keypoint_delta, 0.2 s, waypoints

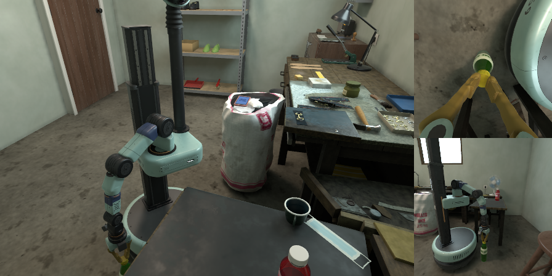R -345 932 666, 0 100 0, 80 0 61, 13. Camera 1167, 0 49 87, 100 0 0

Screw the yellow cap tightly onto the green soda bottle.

R500501500496500497503500503
